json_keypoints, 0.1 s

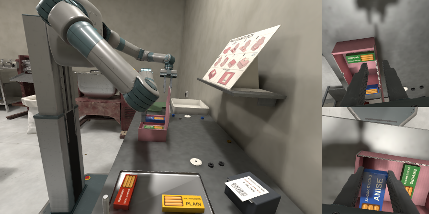R 385 -25 129, -1 0 -100, 5 100 0, 47. L 544 239 248, -4 -42 -91, 100 -6 -2, 30. Base. Camera 418 -889 461, 7 96 -28, 100 -6 6
{"right": {"points": [386.1, -24.5, 248.5, 383.4, -58.1, 128.6, 386.9, 8.6, 128.4]}, "left": {"points": [548.9, 289.3, 356.6, 568.8, 237.4, 247.3, 518.7, 240.4, 248.3]}, "base": [0.0, 0.0, 0.000]}

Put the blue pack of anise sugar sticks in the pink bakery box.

{"right": {"points": [389.5, 15.2, 247.8, 387.5, -15.5, 127.7, 390.7, 46.9, 127.9]}, "left": {"points": [548.8, 289.2, 356.6, 568.7, 237.3, 247.3, 518.6, 240.3, 248.2]}}
